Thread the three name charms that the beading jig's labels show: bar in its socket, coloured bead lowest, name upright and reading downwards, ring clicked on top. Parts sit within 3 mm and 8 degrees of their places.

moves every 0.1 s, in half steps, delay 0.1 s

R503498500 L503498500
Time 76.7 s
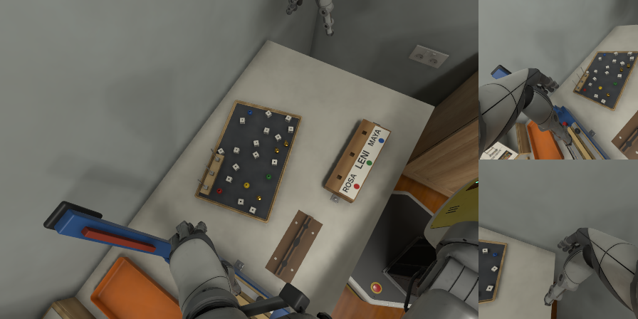C568 R522619382500600500437500577104t509490633i525612635m507613635r489613631e621588386 L469614245500600500564500423104t509510633i525388635m506387635r489387631e506623164

Li499500500m500502500
Li497500500m499521498r499511501
Li494500500m498547484r499545493
Li493500500m500559458r500564468
Lm501543453r501555443
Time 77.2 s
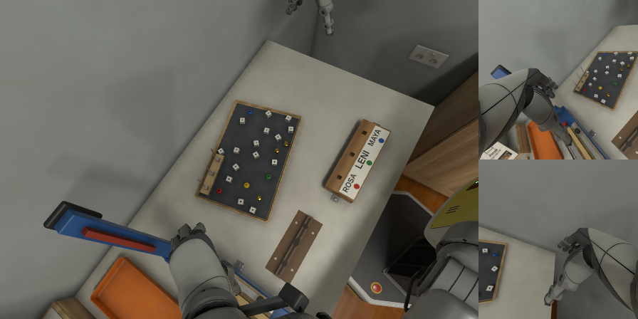C568 R522619382500600500437500577104t509490633i525612635m507613635r489613631e621588385 L469614245500600500564500423083t509510633i519388635m505434619r487430624e506623164

Li497500500m502519466r502527449
hold
Lm500502493
Lm500500495r500500497
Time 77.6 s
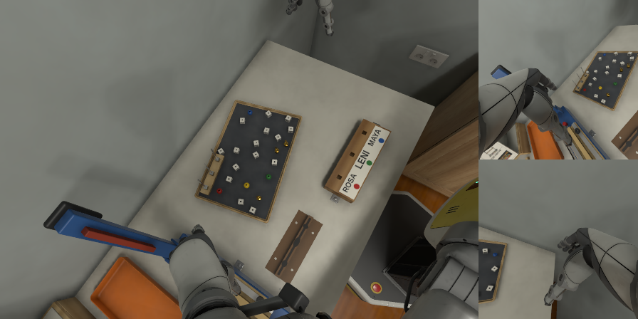C568 R522619382500600500437500577104t509490633i525612635m507613635r489613631e621588385 L469614245500600500564500423074t509510633i516388634m507453584r489457573e506623164

R504494498 L504494498m500500496
R504486498e497490500 L504484498e500486500
R503472500e497476500 L504472501e500472500
R504460501e497464500 L504460501e500460500
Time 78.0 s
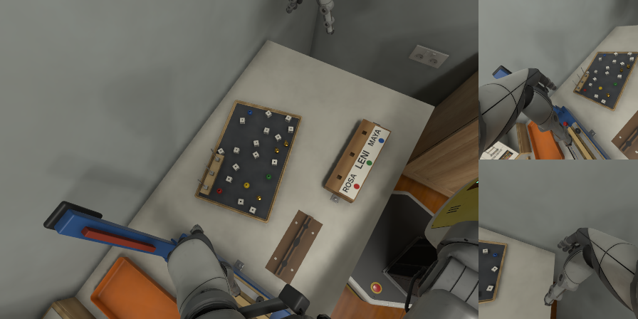C568 R522616382500600500437500577104t509490633i525612635m507613635r489613631e621585385 L469611245500600500564500423074t509510633i516388634m507453581r489457572e506620164

R504452501e497458497 L503452500e499454502
R503446500e495454496 L503444500e497450503
R504448498e495456496 L503448500e497450503
R504454498e497458497 L503454500e500454500
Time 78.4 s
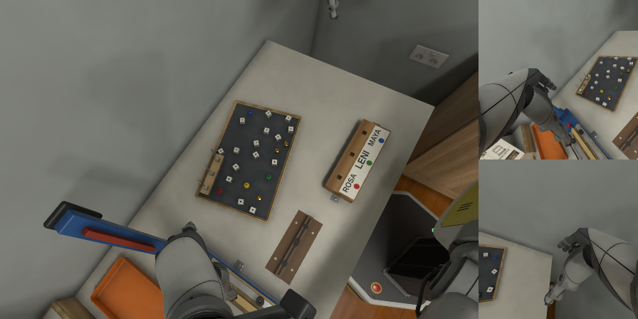C568 R522605382500600500436500577104t509490633i525612635m507613635r489613631e621575385 L469600245500600500564500423074t509510633i516388634m507453581r489457572e505610164

R503458500e496462499 L506456499e500458500
R503458500e496462499 L506456499e500458500
R504458501e496462499 L503456500e500458500
R504458501e496462499 L503458500e499458502
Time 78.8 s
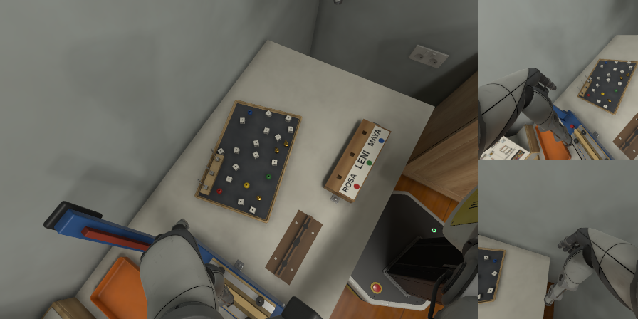C568 R522596382500600500436500577104t509490633i525612635m507613635r489613631e621566385 L470591245500600500564500423074t509510633i516388634m507453581r489457572e505600164

R503458500e496460499 L503458500e500458500
R503456500e496460499 L503456500e500456500
R504458498e496460499 L504456498e500458500
R504460498e496462499 L506458499e500458500
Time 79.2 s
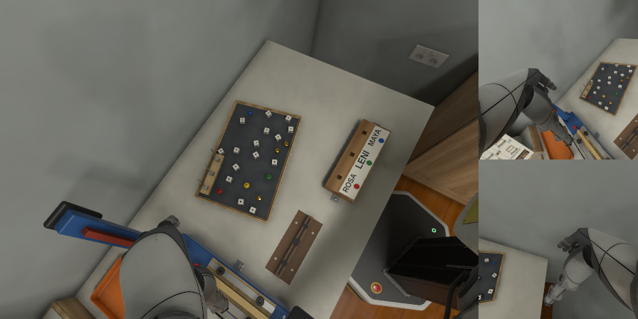C568 R522587382500600500437500577104t509490633i525612635m507613635r489613631e621557385 L469581245500600500564500423074t509510633i516388634m507453581r489457572e505591164

R503458500e496462499 L504458501e500458500
R503462500e497462500 L503462500e500460500
R504472501e497468503 L503472500e503468497
R506486499 L503486500
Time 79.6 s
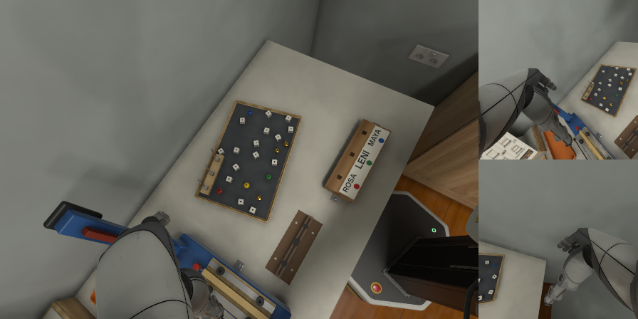C568 R522579382500600500437500577104t509490633i525612635m507613635r489613631e621549386 L469574245500600500564500423074t509510633i516388634m507453581r489457572e506583164

hold
R503498500
hold
L506496499
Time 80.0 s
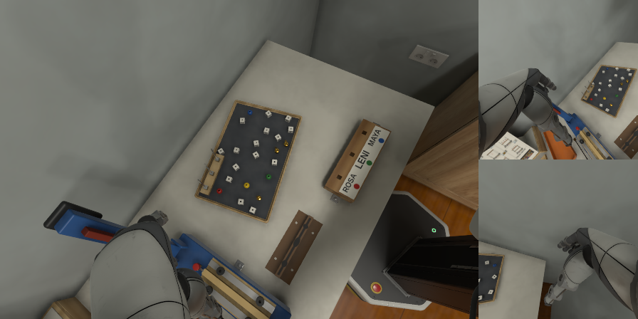C568 R522579382500600500437500577104t509490633i525612635m507613635r489613631e621548386 L469574245500600500564500423074t509510633i516388634m507453581r489457572e506583164

hold
hold
hold
hold
R523498485 Lt501495501i500507501
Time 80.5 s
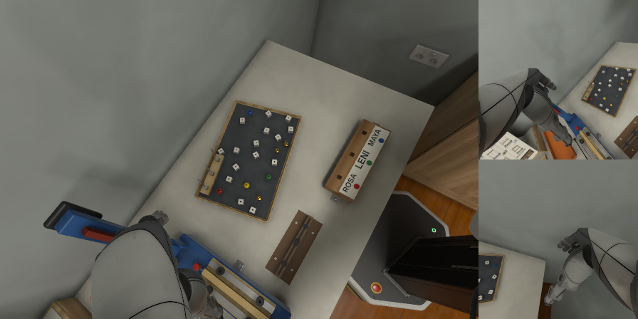C568 R522579382500600500437500577104t509490633i525612635m507613635r489613631e621548386 L470574245500600500564500423074t509510633i516388634m507453581r489457572e506583164

R542498470 Lt501492501i500510501
R559496475 Lt502489501i500512501
R564496491 Lt502490500i500510500
R563498508 Lt502491500i500510500
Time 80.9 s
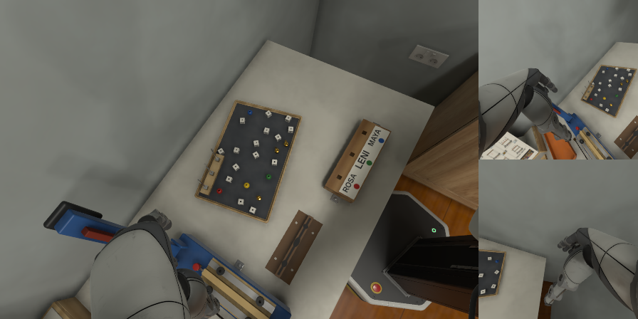C568 R531579378500600500437500577104t509490633i525612635m507613635r489613631e630547389 L469574245500600500564500423058t510500634i516399636m507453581r489457572e506583164

R555500519 Lt502491500i500511500
R533500514 Lt502490500i500511500
R512498504 Lt502490500i500511500
Lt502491500i500511500
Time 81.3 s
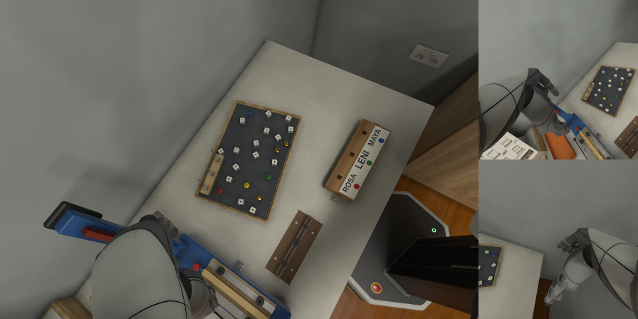C568 R540579381500600500436500577104t509490633i525612635m507613635r489613631e636548392 L470574245500600500564500423040t512489634i516413636m507453581r489457572e506583164

Lt502491500i500511500
Lt502492500i500512500
Lt501493500i500512500
L507496501t501492500i499505500
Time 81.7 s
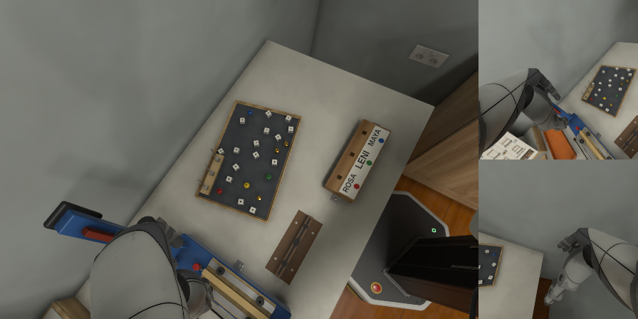C568 R540579380500600500437500577104t509490633i525612635m507613635r489613631e636547392 L469574245500600500564500423023t514478634i517426636m507453580r489457572e506583164

R507496501 L508494499t502491500i500505500
R507496501 Lt502490500
L506496499t500493498i501512497m500500499r500499499
Lt500501500i500501500m500500499r500499500
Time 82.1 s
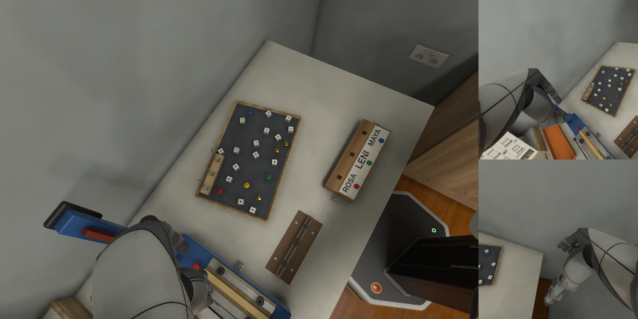C568 R540579381500600500437500577104t509490633i525612635m507613635r489613631e637547392 L470573245500600500564500423009t515468634i517433636m507453580r489457572e506583164

Lt500500501m500499500
Lt500496499i500503499m500500499
L503498503t500501500i500498500m500500501
L502498507502500501500t500498500
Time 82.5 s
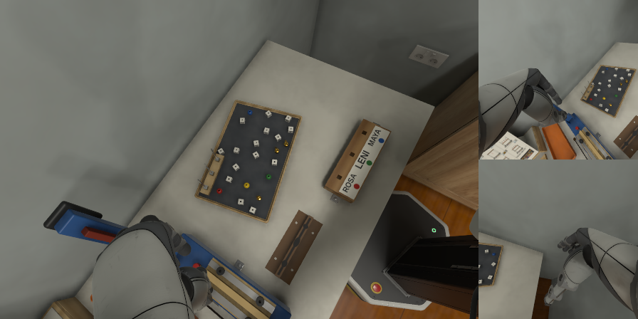C568 R540579381500600500437500577104t509490633i525612635m507613635r489613631e637547392 L470573245500600500564500423005t516466634i517437635m507453580r489456571e506583164

L500500513502502504500m500500501
L498502519503504505500
L496504527503504505500e492498509
L492506535505506507500e490500512
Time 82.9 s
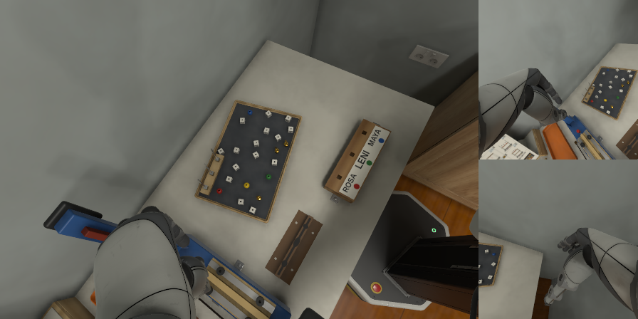C568 R540579381500600500437500577104t509490633i525612635m507613635r489613631e637547392 L469574248498600502562503422006t516466634i517434635m507453581r489456571e505582165

L492510545508508509500e491500511
L492510551510510510500e490500512
L493510556510512510500e487500516
L494514562510512513500e487500516
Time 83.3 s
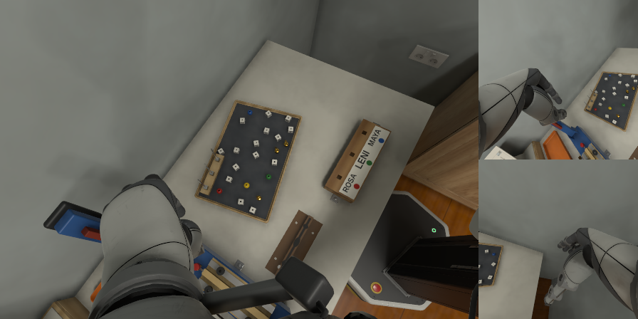C568 R540579381500600500437500577104t509490633i525612635m507613635r489613631e637547392 L466576259492599507557510418006t516465634i517434635m507453581r489456571e503582167

L496516569513514516500e489502514
L498516573513518516500e487500516
L502516577515520517500e486502517
L508518582515522520500e485502519
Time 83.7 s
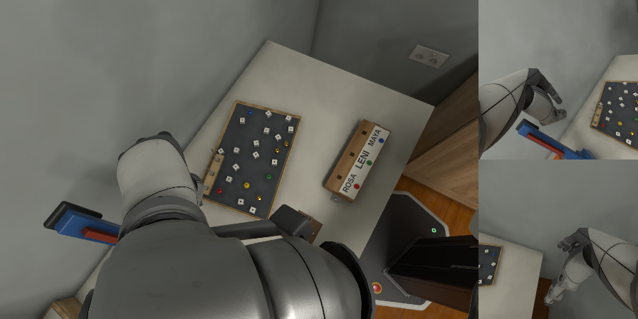C568 R540578381500600500437500577104t509490633i525612635m507613635r489613631e637547392 L464580275483597516545522413006t516465634i517434635m507453581r489456571e500582171

L517520584515526520500e486500517
L524520584518528520500e486498520
L533522583519532521500e486502520
L542524581519534521500e486500520
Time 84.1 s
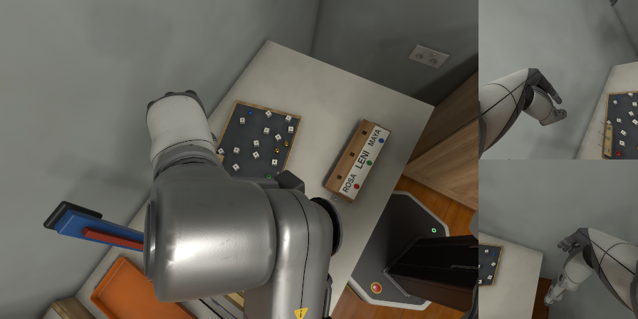C568 R540579381500600500437500577104t509490633i525612635m507613635r489613631e637547392 L467585294473592530523536410006t516465634i517434635m507453581r489456571e497581175

L553526577518536520500e486496520
L564526573519540518500e486496520
L574528565520542516500e488498518
L585526554521544515500e490496515
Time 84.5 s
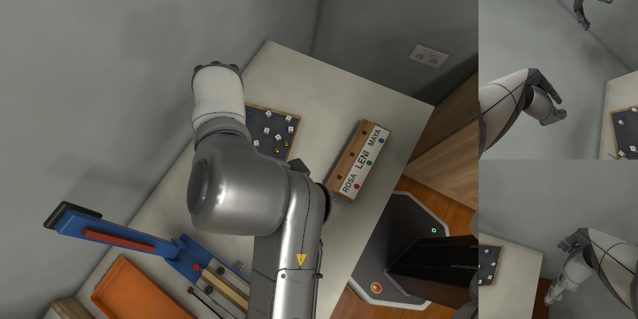C568 R540579381500600500437500577104t509490633i525612635m507613635r489613631e637547392 L478590311472583549492549413006t516465634i517434635m507453581r489456571e494579179

L600508542527544511500e494488513
L611482526529538503500e499480507
L621472506522538495500e503476505
L633482489513542493500e503476505
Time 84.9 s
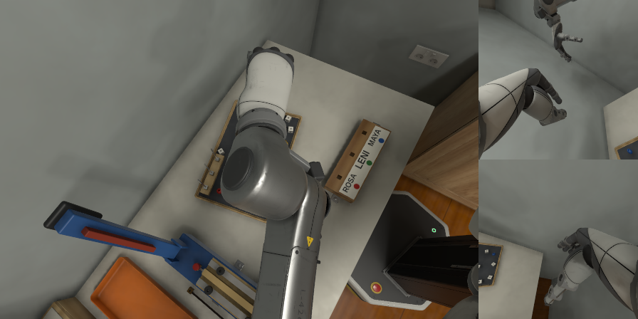C568 R540579381500600500437500577104t509490633i525612635m507613635r489613631e636547392 L499590320484570569465562429006t516465634i517434635m507453581r489456571e494575181

L641498473505546491500e506476502
L633510464500554497500e499486507
L594502470506556505500e486504520
L558500480510554513500
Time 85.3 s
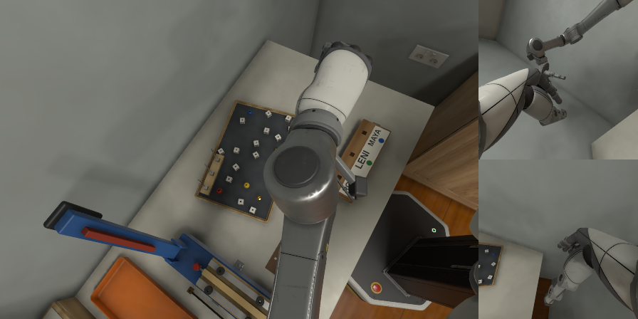C568 R541578381500600500437500577104t509490633i525612635m507613635r489613631e636547392 L528589316511567573445565448006t516465634i517434635m507453581r489456571e494572182

L541506484510552516500
L538516485508552519500e469516547
L536524481502552523500e470510553
L532532477498552524500e472502557
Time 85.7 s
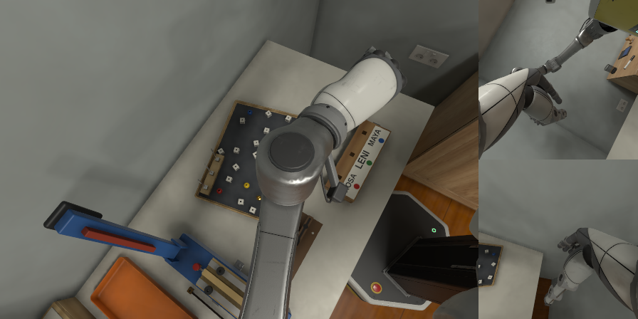C568 R540579381500600500436500577104t509490633i525612635m507613635r489613631e636547392 L537591313529565570422559478006t516465634i517434635m507453581r489456571e488575191

L524542473494550526500e475498557
L517546470490548528500e479488560
L507548469486546530500e480484559
L498546467483544530500e483480559
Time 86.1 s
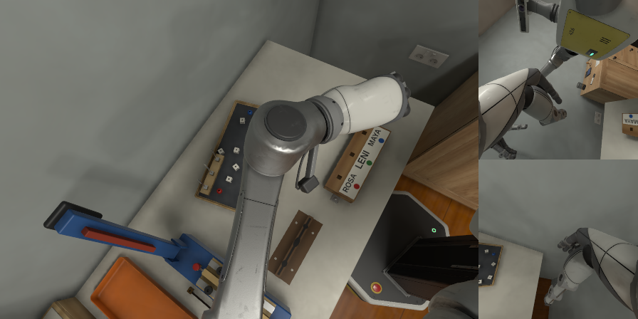C568 R540579381500600500437500577104t509490633i525612635m507613635r489613631e636547392 L541601306539575554409542507006t516465634i517434635m507453581r489456571e484573201

L488544467479540532500e486476555
L479542465476536532500e491468555
L474536466476534532500e494468552
L468530466476532532500e496466549
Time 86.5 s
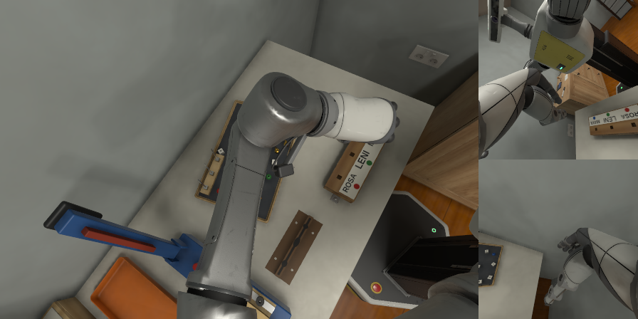C568 R540579381500600500437500577104t509490633i525612635m507613635r489613631e636547392 L537612297533589532407524529006t516465634i517434635m507453581r489456571e482566211

L462522467475528531500e499466546
L458516469476524529500e501466540
L459510472477520528500e504466537
L460504473479516526500e505468532
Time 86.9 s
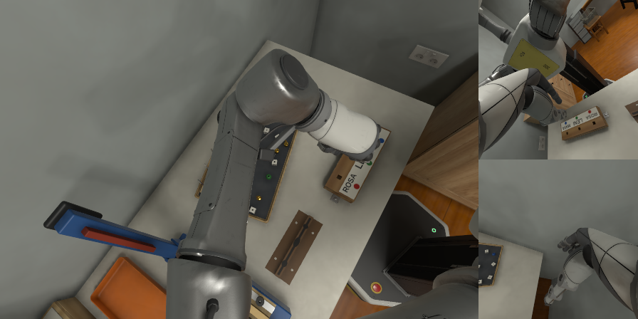C568 R540578381500600500437500577104t509490633i525612635m507613635r489613631e636547392 L528617289517598511411511544006t516465634i517434635m507453581r489456571e483559218

L462498477480514525500e504472529
L465494479482512522500e506474528
L471494482485510519500e507478523
L476492485486508517500e504482521
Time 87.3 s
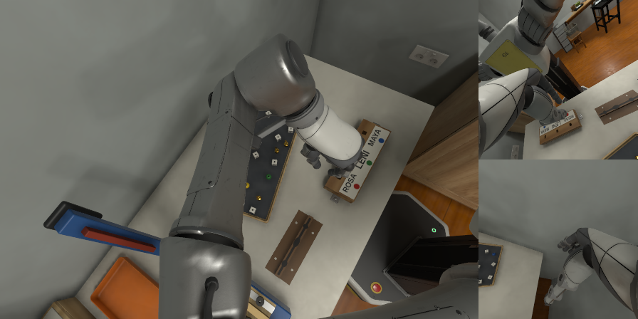C568 R540579381500600500437500577104t509490633i525612635m507613635r489613631e636547392 L518617284501600496415503552006t516465634i517434635m507453581r489456571e484553221

L482492488489506514500e503486518
L489494491492504509500e503488515
L494496495495502506500
hold
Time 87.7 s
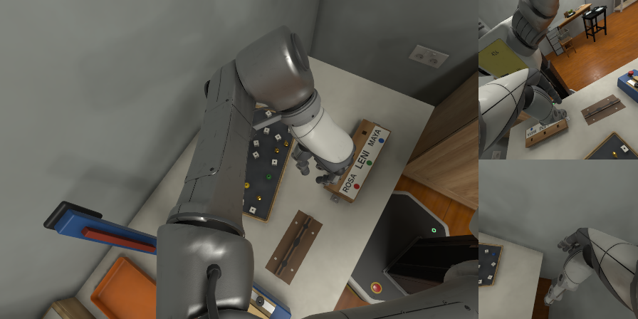C568 R540579381500600500437500577104t509490633i525612635m507613635r489613631e636547392 L514616281493599489417500555006t516465634i517434635m507453581r489456571e485551223

hold
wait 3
L503500500
hold
hold
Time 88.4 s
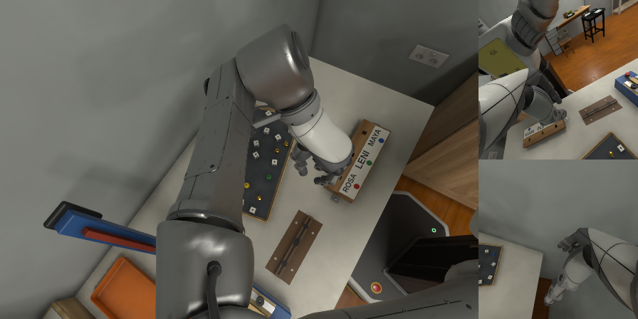C568 R540579381500600500437500577104t509490633i525612635m507613635r489613631e636547392 L514616281492599488417500555006t516465634i517434635m507453581r489456571e485551223

hold
L486506501
L468516505500502500500
L454526509500510497500
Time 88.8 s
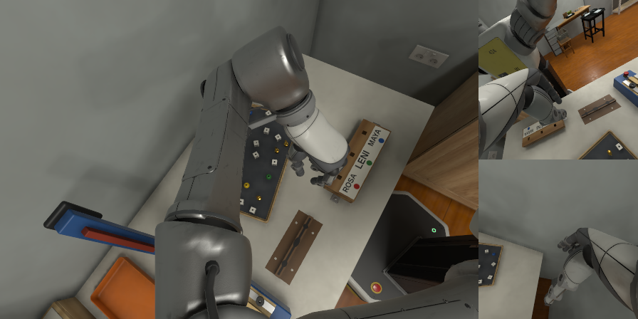C568 R541578381500600500437500577104t509490633i525612635m507613635r489613631e636547392 L510618281492599488417500556006t516465634i517434635m507453581r489456571e485552224

L444530511500522497500
L441532512500530497500
L441532512498536499500
L441530512498538499500
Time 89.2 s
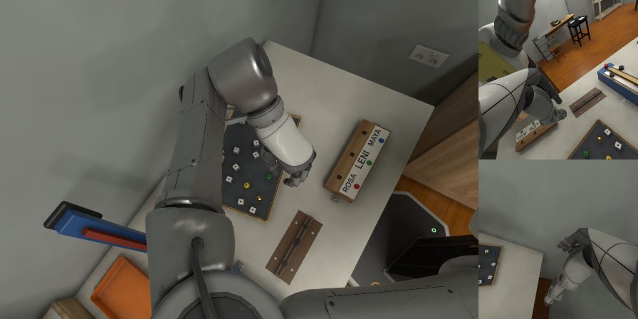C568 R540579381500600500437500577104t509490633i525612635m507613635r489613631e636547392 L497626284494599489430503571006t516465634i517434635m507453581r489456571e483556230

L443530510500538497500e496510540
L443532510500538497500
L441532512500538497500e500504541
L439532512498538499500e503498544
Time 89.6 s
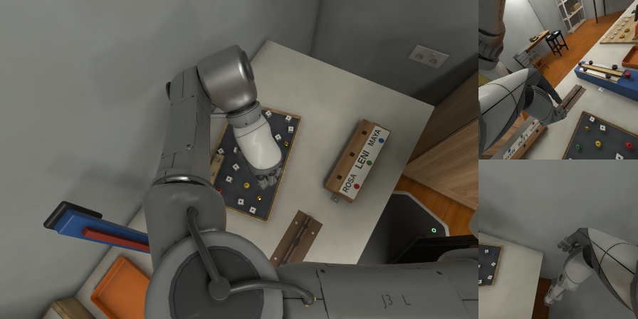C568 R540579381500600500437500577104t509490633i525612635m507613635r489613631e637547392 L483633286495599491453506588006t516465634i517434635m507453581r489456571e482558237

L439530512498538499500e502502542
L441530512500538497500
L441530512500538497500
L440530510500540497500
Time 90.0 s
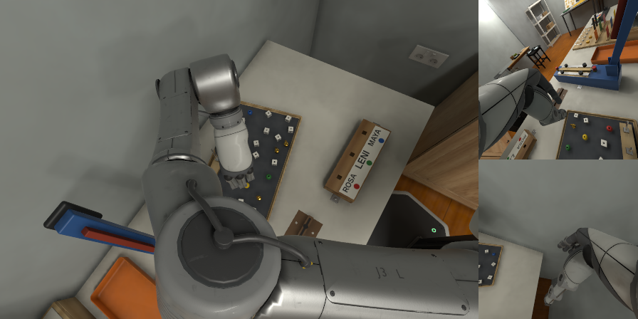C568 R540579381500600500437500577104t509490633i525612635m507613635r489613631e637547392 L469641289496600491479508597006t516465634i517434635m507453581r489456571e482560244

L441530512500540497500
L441532512498538499500
L441532512498538499500
L440530513501538498500
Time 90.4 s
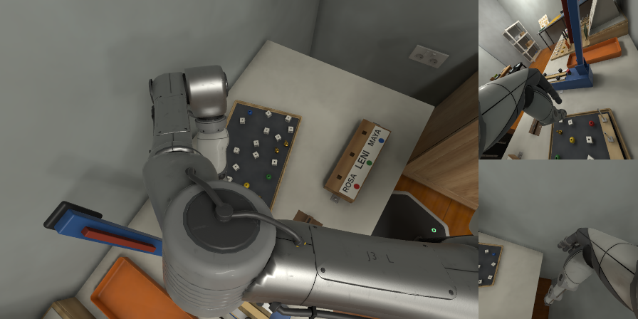C568 R540579381500600500437500577104t509490633i525612635m507613635r489613631e637547392 L456648291497600491508509599006t516465634i517434635m507453581r489456571e481563249

L443532510501538498500
L451542509500534497500
L461550507498528499500
L476560504502516501500
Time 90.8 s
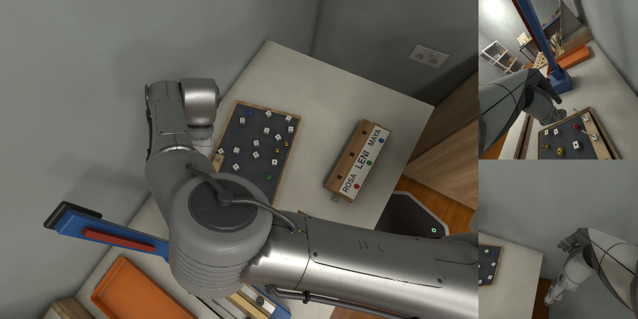C568 R540578381500600500437500577104t509490633i525612635m507613635r489613631e637547392 L445658293498600491532509594006t516465634i517434635m507453581r489456571e480568252

L492564504
L499554502
L503538500
L504518498
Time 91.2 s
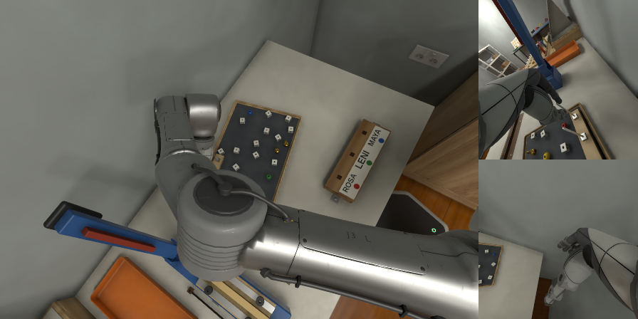C568 R540579381500600500437500577104t509490633i525612635m507613635r489613631e637547392 L443670294497600492534508594006t516465634i517434635m507453581r489456571e480575255

L503502500
hold
hold
hold
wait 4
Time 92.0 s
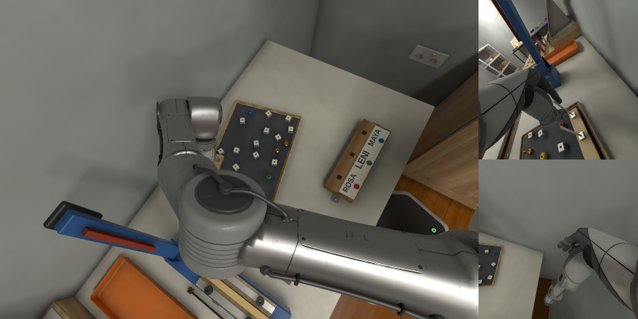C568 R540579381500600500437500577104t509490633i525612635m507613635r489613631e637547392 L443671294497600492534508594006t516465634i517434635m507453581r489456571e480576255

hold
hold
L501496498
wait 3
L503504500
L502510501
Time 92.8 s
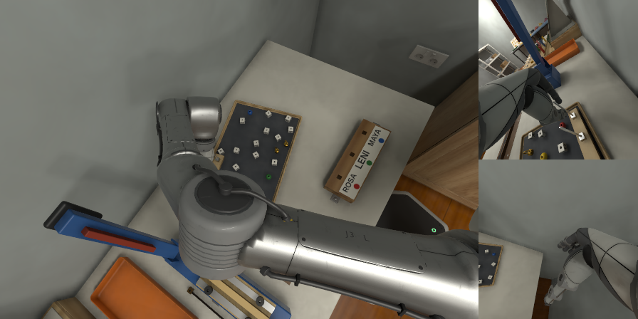C568 R540578381500600500437500577104t509490633i525612635m507613635r489613631e637547392 L443671294497600492534508594006t516465634i517434635m507453581r489456571e480576255

L502508501
hold
hold
hold
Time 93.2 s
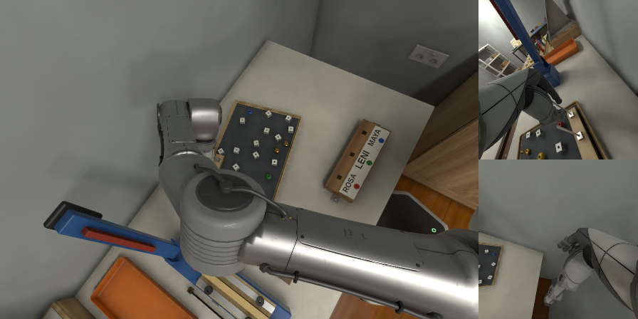C568 R540578381500600500437500577104t509490633i525612635m507613635r489613631e637547392 L442672294497600492534508594006t516465634i517434635m507453581r489456571e480577255

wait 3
Lt501496500i500502500
Lt501495500i500504500
Lt501495500
Lt501496500i500504500
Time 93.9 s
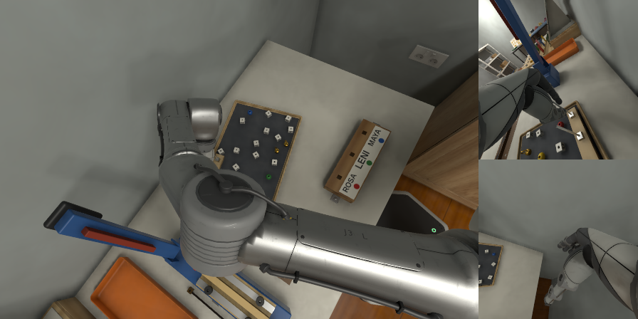C568 R540579381500600500437500577104t509490633i525612635m507613635r489613631e637547392 L442672294497600492534508594000t517461634i517437635m507453581r489456571e480577255

Lt501496500i501504500
Lt501496500i501504500
Lt501496500i501504500
Lt500499500i500501500
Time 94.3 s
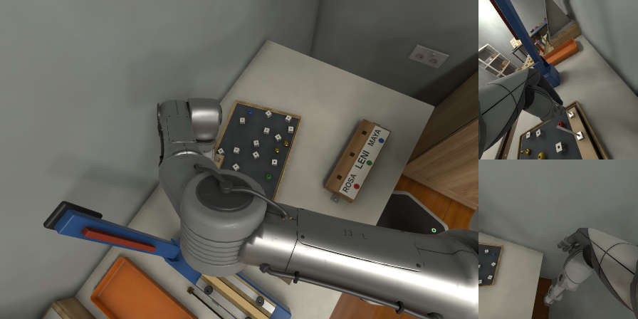C568 R540579381500600500437500577104t509490633i525612635m507613635r489613631e637547392 L442672294497600492534508594000t517458635i518440636m507453581r489456571e480577255

Lt500499499i500502499m500500498r500500499
Lm500500497r500500498
Lt500497499i500503499
Lr500500498
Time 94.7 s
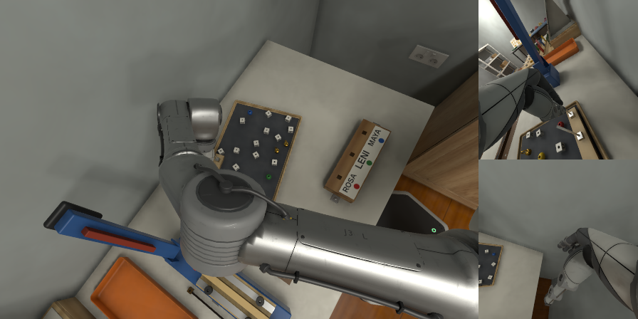C568 R540579381500600500437500577104t509490633i525612635m507613635r489613631e637547392 L442672294497600492534508594000t517458634i518441635m507453578r489456570e480577255

L506496499m500500499
hold
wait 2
L501494498
L501490498
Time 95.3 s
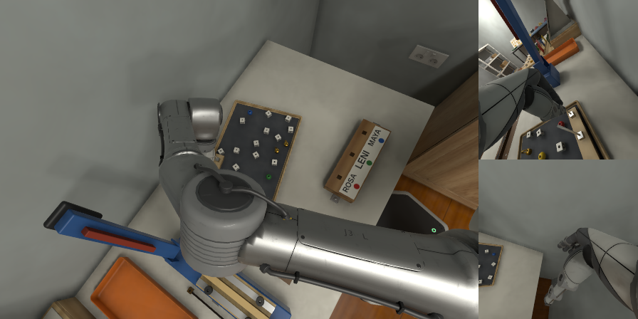C568 R540579381500600500437500577104t509490633i525612635m507613635r489613631e637547392 L443672294497600492534508594000t517458634i517441636m507453577r489456569e480577255

L503480500
L507470501
L517458501
L530450501
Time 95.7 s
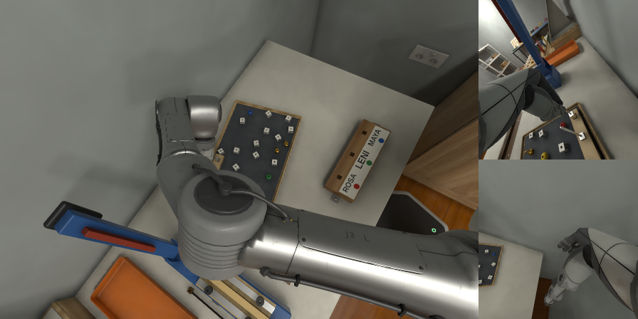C568 R540579381500600500437500577104t509490633i525612635m507613635r489613631e637547392 L443668294497600492534508594000t517458634i517441636m507453577r489456569e480573253

L550452502498490499500
L571458504498478499500
L590472506500468500500
L602484508500464500500
